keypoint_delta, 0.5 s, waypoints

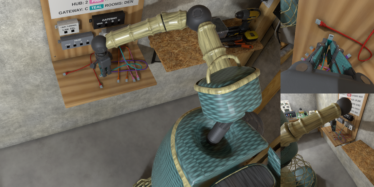R -32 1304 1018, 15 99 5, -53 4 85, 12. Base. Camera 2260, 10 82 56, 99 -12 0

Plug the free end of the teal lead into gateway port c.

R547436526446502555482490540 B500500500
